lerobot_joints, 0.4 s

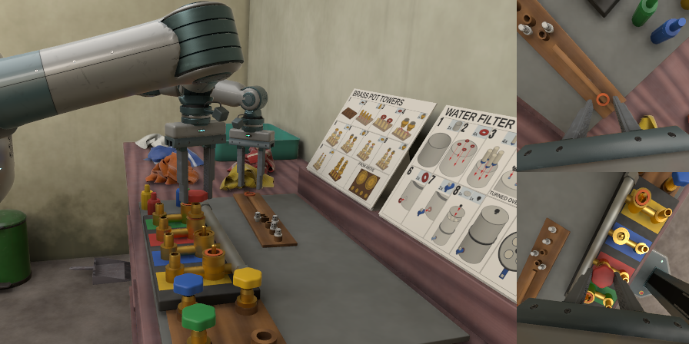R joints 108 20 -104 112 -77 77 -21, 517 -30 955, 1 0 -100, -94 -33 -1, 50. L joints 94 34 -101 71 96 -82 89, 735 278 885, 0 0 -100, -79 61 0, 48. Torso joints 650. Base. Camera 344 -1045 1277, 29 92 -25, 96 -29 4
{"right_j1.pos": 108.2, "right_j2.pos": 20.3, "right_j3.pos": -104.4, "right_j4.pos": 111.6, "right_j5.pos": -77.3, "right_j6.pos": 76.6, "right_j7.pos": -21.3, "right_grip.pos": 39, "left_j1.pos": 94.2, "left_j2.pos": 33.8, "left_j3.pos": -101.4, "left_j4.pos": 71.3, "left_j5.pos": 96.1, "left_j6.pos": -82.5, "left_j7.pos": 89.0, "left_grip.pos": 38, "t1.pos": 650.2, "forward.pos": 0.0, "left.pos": 0.0, "turn_left.pos": 0.0}

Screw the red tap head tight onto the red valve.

{"right_j1.pos": 112.6, "right_j2.pos": 19.0, "right_j3.pos": -110.0, "right_j4.pos": 111.3, "right_j5.pos": -73.9, "right_j6.pos": 71.2, "right_j7.pos": 38.8, "right_grip.pos": 31, "left_j1.pos": 94.2, "left_j2.pos": 33.8, "left_j3.pos": -101.4, "left_j4.pos": 71.2, "left_j5.pos": 96.1, "left_j6.pos": -82.5, "left_j7.pos": 88.9, "left_grip.pos": 38, "t1.pos": 649.7, "forward.pos": 0.1, "left.pos": 0.0, "turn_left.pos": 0.0}
